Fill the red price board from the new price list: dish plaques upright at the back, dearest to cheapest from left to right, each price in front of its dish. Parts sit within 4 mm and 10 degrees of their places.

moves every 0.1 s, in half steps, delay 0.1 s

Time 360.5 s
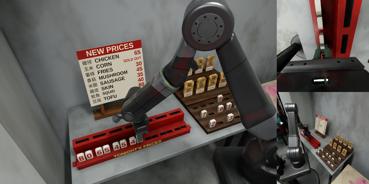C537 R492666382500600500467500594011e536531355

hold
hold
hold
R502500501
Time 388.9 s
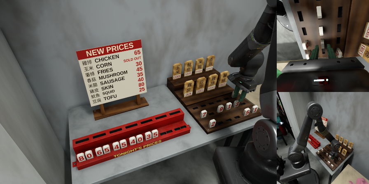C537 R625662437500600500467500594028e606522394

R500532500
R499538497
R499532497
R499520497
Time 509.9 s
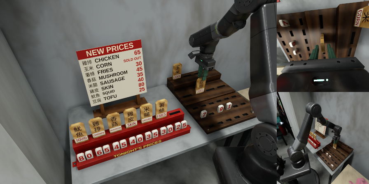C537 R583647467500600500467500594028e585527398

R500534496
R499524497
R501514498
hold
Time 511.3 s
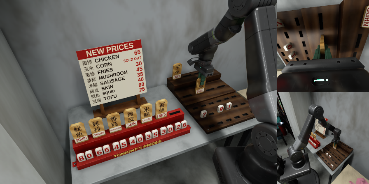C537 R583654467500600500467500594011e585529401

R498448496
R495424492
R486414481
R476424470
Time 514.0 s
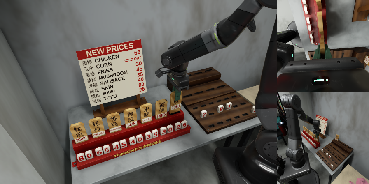C537 R537635415500600500467500594011e576512360

hold
hold
R502502501
R502506501
R503510499
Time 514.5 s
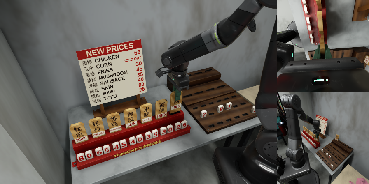C537 R537636415500600500467500594011e575513361

R501510498
R501510498
R503510499
R503510499
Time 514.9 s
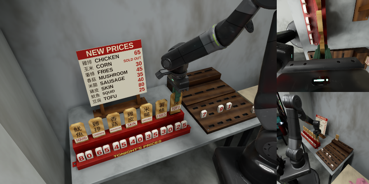C537 R537638415500600500467500594011e574513362

R503510499
R501510498
R501510498
R503510499
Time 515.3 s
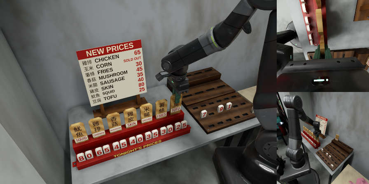C537 R537641415500600500467500594011e573514363

R503510499
R503508499500500500517
R501504498
hold
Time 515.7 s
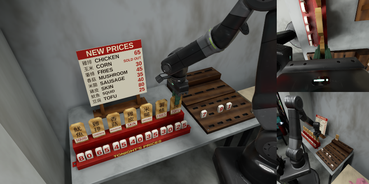C537 R537643415500600500467500594012e572515364

hold
hold
hold
hold
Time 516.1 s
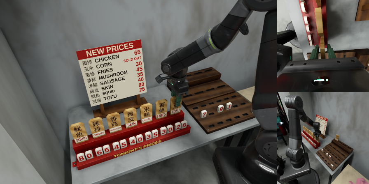C537 R537643415500600500467500594028e571515364

hold
R503490499
R503478499
R504454498
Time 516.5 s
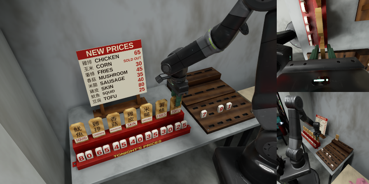C537 R537641415500600500467500594028e573514363

R506430494
R511412486
R521408475500500500532
R535416461
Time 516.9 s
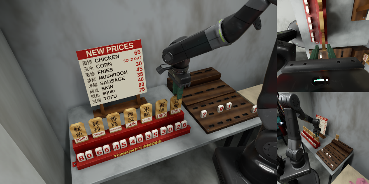C537 R539626413500600500467500594028e584509353

R545428448
R551454440
R551478440
R544494450
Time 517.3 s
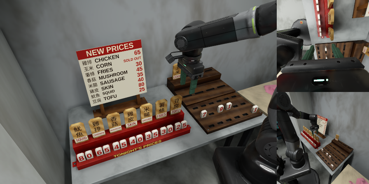C537 R550613400500600500467500594060e600507339

R535498461
R523500475
R513500487
R505500496
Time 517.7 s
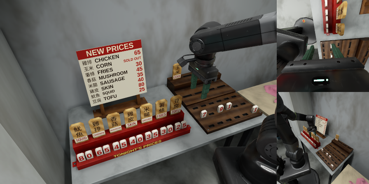C537 R555613394500600500467500594060e607507334

R501500498
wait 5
R499500502
hold
hold
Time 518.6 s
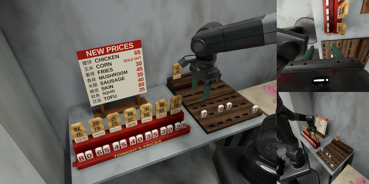C537 R555613394500600500467500594060e607507334

hold
hold
hold
hold
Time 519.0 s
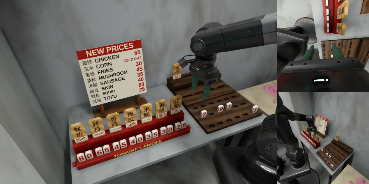C537 R555613394500600500467500594060e607507334

hold
hold
hold
hold
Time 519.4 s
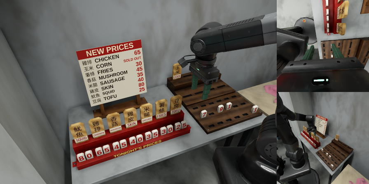C537 R555613394500600500467500594060e607507334

done
